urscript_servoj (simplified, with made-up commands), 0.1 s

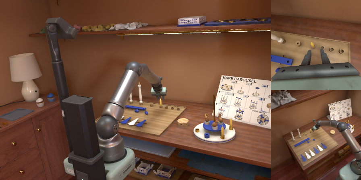R joints -2 50 4 73 10 22 -19, 798 84 884, 55 15 -82, 26 -97 -1, 32. Torso joints 469. Camera -850 -786 1594, 79 53 -32, 52 -85 -10
servoj([-0.0394, 0.8758, 0.0660, 1.2812, 0.1718, 0.3906, -0.3311])
rq_move(181)
set_torso([0.469])

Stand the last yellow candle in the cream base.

servoj([-0.0852, 0.9089, 0.0341, 1.2159, 0.1623, 0.4137, -0.2939])
